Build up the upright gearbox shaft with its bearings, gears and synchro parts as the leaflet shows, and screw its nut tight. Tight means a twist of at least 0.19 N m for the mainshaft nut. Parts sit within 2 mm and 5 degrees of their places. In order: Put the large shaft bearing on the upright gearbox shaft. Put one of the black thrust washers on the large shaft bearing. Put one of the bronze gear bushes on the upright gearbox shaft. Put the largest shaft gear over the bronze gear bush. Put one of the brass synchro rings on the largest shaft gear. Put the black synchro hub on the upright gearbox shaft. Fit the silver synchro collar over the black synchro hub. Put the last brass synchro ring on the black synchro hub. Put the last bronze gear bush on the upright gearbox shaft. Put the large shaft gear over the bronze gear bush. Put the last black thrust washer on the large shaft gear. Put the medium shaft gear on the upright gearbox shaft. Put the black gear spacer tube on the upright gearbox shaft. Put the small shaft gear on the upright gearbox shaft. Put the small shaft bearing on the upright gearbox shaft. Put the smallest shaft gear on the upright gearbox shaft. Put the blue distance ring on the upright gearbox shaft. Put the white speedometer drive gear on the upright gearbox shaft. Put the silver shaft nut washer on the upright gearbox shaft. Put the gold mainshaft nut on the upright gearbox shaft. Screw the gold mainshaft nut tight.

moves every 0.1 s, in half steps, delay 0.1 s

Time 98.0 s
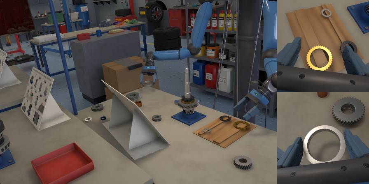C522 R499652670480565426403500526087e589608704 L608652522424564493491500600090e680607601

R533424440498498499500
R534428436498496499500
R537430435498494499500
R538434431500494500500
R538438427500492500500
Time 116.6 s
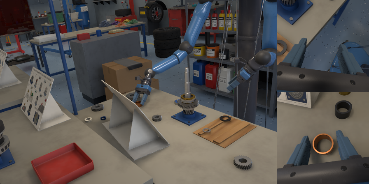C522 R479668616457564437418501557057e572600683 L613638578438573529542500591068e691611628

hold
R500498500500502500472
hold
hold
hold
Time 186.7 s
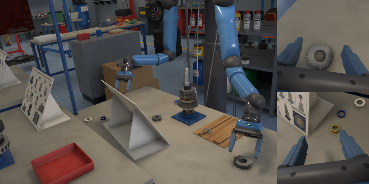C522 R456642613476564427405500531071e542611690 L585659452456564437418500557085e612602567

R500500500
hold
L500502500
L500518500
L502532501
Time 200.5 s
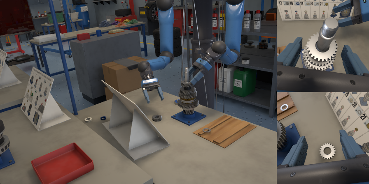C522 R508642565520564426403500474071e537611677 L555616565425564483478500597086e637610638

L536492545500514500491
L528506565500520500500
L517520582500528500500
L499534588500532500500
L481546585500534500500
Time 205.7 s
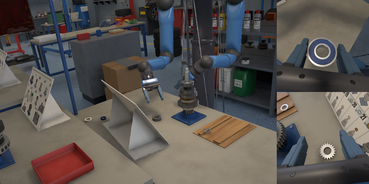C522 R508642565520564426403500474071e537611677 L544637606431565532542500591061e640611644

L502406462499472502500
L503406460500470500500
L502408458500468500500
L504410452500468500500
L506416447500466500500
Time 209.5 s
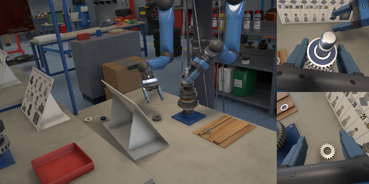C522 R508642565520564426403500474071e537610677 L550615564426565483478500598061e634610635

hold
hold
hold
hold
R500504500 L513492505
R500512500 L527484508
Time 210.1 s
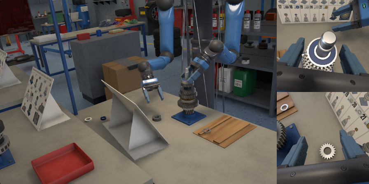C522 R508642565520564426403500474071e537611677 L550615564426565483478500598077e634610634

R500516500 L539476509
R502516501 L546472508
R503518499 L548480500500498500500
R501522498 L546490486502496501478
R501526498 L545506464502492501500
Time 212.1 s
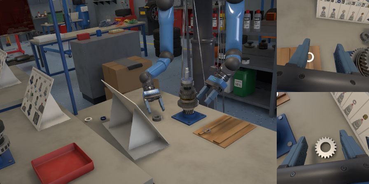C522 R508659564520564426403500474071e536610676 L564632528429564470461500592055e632606620

R501532496
R501534498
R500530500
R499526502
R500518500
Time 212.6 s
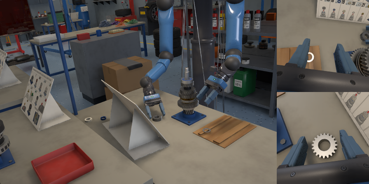C522 R508667564520564426403500474071e536610674 L564632528429564470461500592055e632606620

R500510500
hold
hold
R500498500500500500472
hold
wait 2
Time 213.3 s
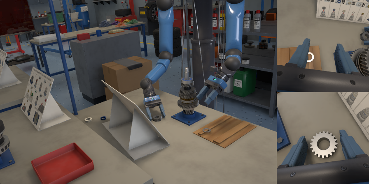C522 R508669564520564426403500474071e535610674 L564632528429564470461500592055e632606620

hold
hold
hold
hold
R500484500
R500464500
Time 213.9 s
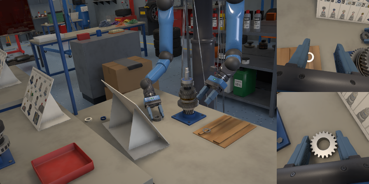C522 R508669564520564426403500474056e535610674 L564632528429564470461500592055e632606620

R502444501500498500500
R506428500
R515414500500496500500
R525404497500492500500
R529398497498490499500
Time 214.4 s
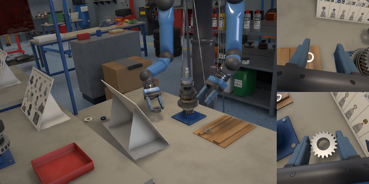C522 R510653564521565427404500472056e537610676 L563632528429564470461500592055e632606620

R536398497498488499500
R540402501500486500500
R544402503500486500500
R549402502498484499500
R551404501498484499500
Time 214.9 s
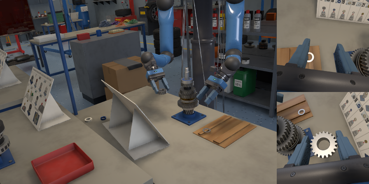C522 R520626564529565429407500462056e536610674 L563632528429564470461500592055e632606620

R556406501501484498500
R559410498501482498500
R564414495500482500500
R571420494498484499500
R575442495498488499500
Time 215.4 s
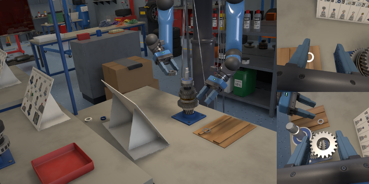C522 R535601563539565435414500449056e534608664 L563632528429564470461500592055e632606620

R575464495500490500500
R562484497
R546500499
R523504501
hold
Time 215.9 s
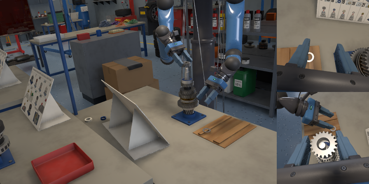C522 R553593562544565437418500443056e537607658 L564632528429564470461500592055e632606620

hold
hold
hold
R502504501
R502512501
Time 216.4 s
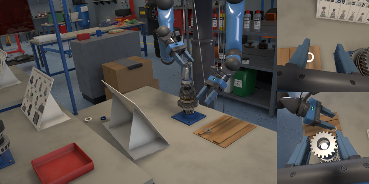C522 R554593562544564437418500443056e537607659 L563632528429564470461500592055e632606620

R502516501
R500514500
R500514500
R499516502
R499516502
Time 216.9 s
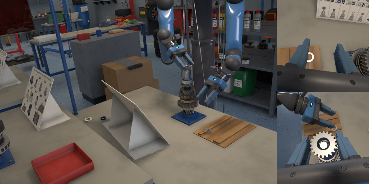C522 R554598561544564437418500443056e538608661 L563632528429564470461500592055e632606620

R500514500
R500516500
R501520503
R499530502
R500538500
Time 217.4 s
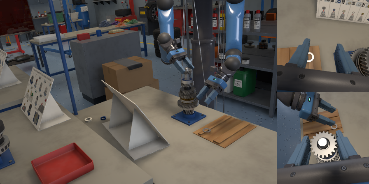C522 R554603562544564437418500443056e538609664 L564632528429564470461500592055e632606620

R500536500
R500530500498500499500
R500516500
hold
hold
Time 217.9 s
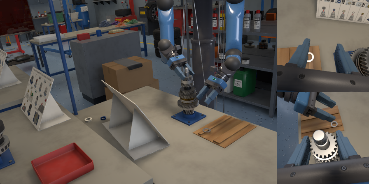C522 R554611562544564437418500443055e539610669 L564632528429564470461500592055e632606620

R500500500502500501516
hold
R500500500500500500500
hold
hold
hold
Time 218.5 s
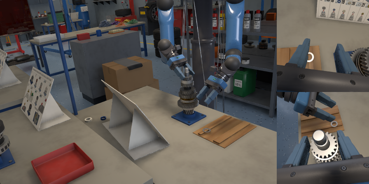C522 R554611562544564437418500443068e539610669 L564632528429564470461500592055e632606620

hold
hold
R493492512
R483482526
R476476533
R470476538500500500479
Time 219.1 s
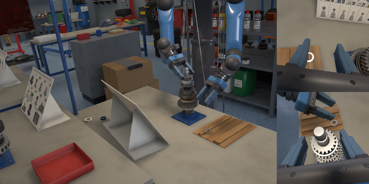C522 R552609564544564437418500443071e539610670 L564632528429564470461500592055e632606620

R455484538
R437496535500504500500
R418506532500506500500
R405516533500506500500
R401522532500508500500
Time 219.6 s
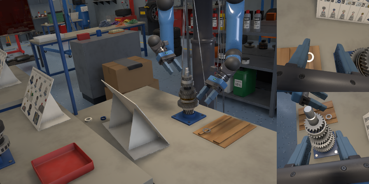C522 R537607574543564436417500445050e538610675 L564632528429564470461500592055e632606620

R400524529502510501500
R400526529502510501500
R400528529500512500500
R400530529500514500500
R400530529501516503500
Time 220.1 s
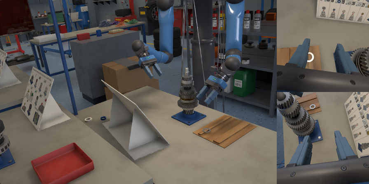C522 R510613584537564432412501452050e535610677 L564632528429564470461500592055e632606620

R399530531501520503500
R401532534502522501500
R401534534500524500500
R399536533500528500500
R400540525502532501500
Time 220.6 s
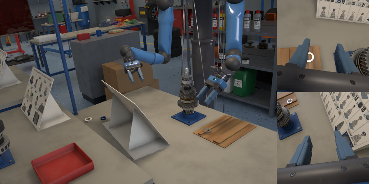C522 R482622593524564427405501469050e532610677 L564632528429564470461500592055e632606620

R400544514502532501500
R400550501501534503500
R401554489501536503500
R406558478502538501500
R409560468500538500500
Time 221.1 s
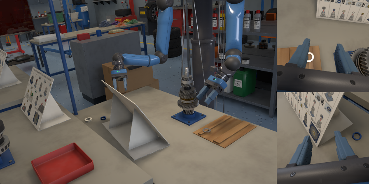C522 R455635596501564423400501499050e525609676 L564632528429564470461500592055e632606620

R417562460499538502500
R423564456501536503500
R428564459502534501500
R437562464502530501500
R458554477501520503500
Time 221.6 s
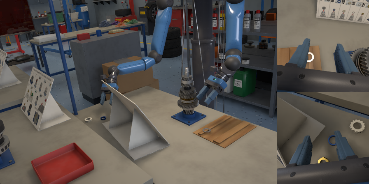C522 R432652586476564427405501532050e515606669 L564632528429564470461500592055e632606620

R479542487499512502500
R491522494
hold
R501498498
hold
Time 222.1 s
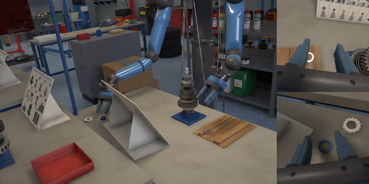C522 R426661583468564430409501542050e510603665 L563632528429564470461500592055e632606620

L500500500
hold
R500500500
R501500498
hold
R500500500
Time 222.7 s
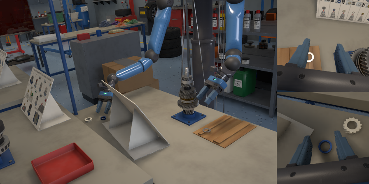C522 R426661583468564430409500542050e510603665 L564632528429564470461500592055e632606620

hold
hold
R499514497
R499528497
R501528498
R500524500
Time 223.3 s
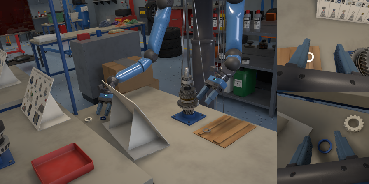C522 R426666582468564430409501542050e509603664 L564632528429564470461500592055e632606620

R500518500
R500514500
R502508501
hold
R500500500
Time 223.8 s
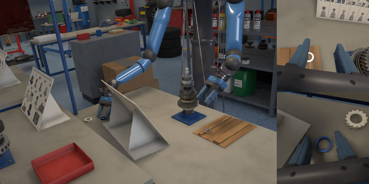C522 R426670582468564430409500542050e507602663 L564632528429564470461500592055e632606620

hold
R500500500500500500472
hold
hold
hold
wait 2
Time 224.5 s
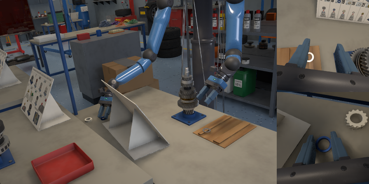C522 R426670582468564430409501542034e507602662 L564632528429564470461500592055e632606620

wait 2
R500482500
R500466500
R503460503
R507454505500498500500
R521444513500494500500
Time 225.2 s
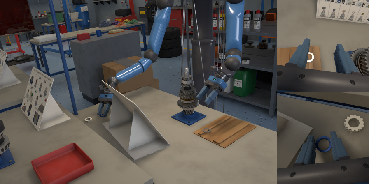C522 R426664582468564430409500542034e510603664 L563632528429564470461500592055e632606620

R537436521500490500500
R548428530500488500500
R558422534500486500500
R563422531500484500500
R567424527498482499500
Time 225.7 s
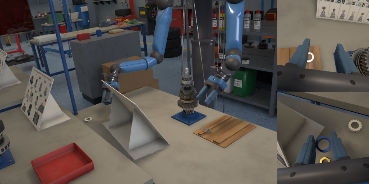C522 R437645589474565428406500534034e521608672 L563632528429564470461500592055e632606620

R574428519498478499500
R581434508500476500500
R588438494500474500500
R592442485499472497500
R593448477499472497500
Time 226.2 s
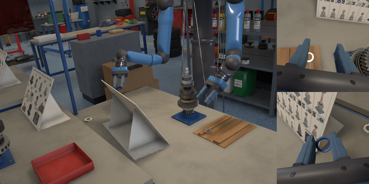C522 R458626592488564424401499515034e530610677 L563632528429564470461500592055e632606620

R596454469500470500500
R596458463500470500500
R595462460498470499500
R596462459498472499500
R595462460499472497500
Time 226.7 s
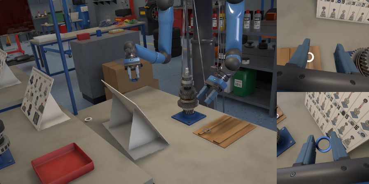C522 R484614584509565424401500488034e533610676 L564632528429564470461500592055e632606620

R596462463501472498500
R598462466500474500500
R598462466498476499500
R597464468498476499500
R598464470500478500500
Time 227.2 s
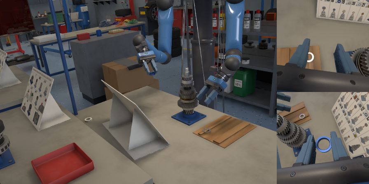C522 R510603573527564428406500465034e532610671 L563632528429564470461500592055e632606620

R599462473501480498500
R598466475499480497500
R598470475498482499500
R598478476500486500500
R590486480500488500500
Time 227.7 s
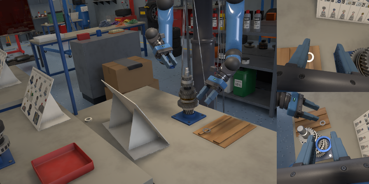C522 R537594565540564435415500448034e534608662 L563632528429564470461500592055e632606620

R568498486499492497500
R546504492499496497500
R522504498500498500500
hold
R500500500
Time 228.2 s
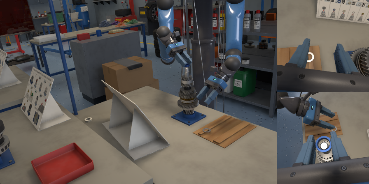C522 R554593562544564437418500443034e537607659 L564632528429564470461500592055e632606620

hold
hold
R502506501
R501514503
R499518502
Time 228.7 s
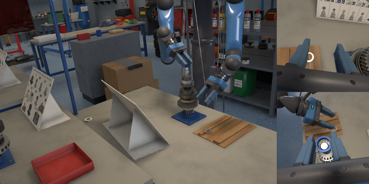C522 R554595562544564437418500443034e537607659 L564632528429564470461500592055e632606620

R500516500
R500516500
R500518500
R500518500
R499516502
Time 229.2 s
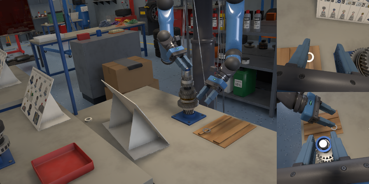C522 R554600562544564437418500443034e538608662 L564632528429564470461500592055e632606620

R499520502
R500522500
R500526500
R500528500
R500518500
